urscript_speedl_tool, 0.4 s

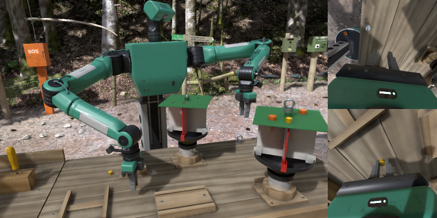R -141 538 749, 0 100 0, 16 0 99, 16. L 396 381 1086, 0 100 0, 26 0 -97, 32. Base. Camera 1368, -1 29 96, 100 4 0

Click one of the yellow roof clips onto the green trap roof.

speedl(in_tool([-0.054, 0.027, -0.212, 0.00, 0.00, 0.00]), a=5) # right
rq_move(255) # right
speedl(in_tool([0.000, 0.000, 0.000, 0.00, 0.00, 0.00]), a=5) # left
rq_move(182) # left
set_base([0.000, 0.000, 0.000])
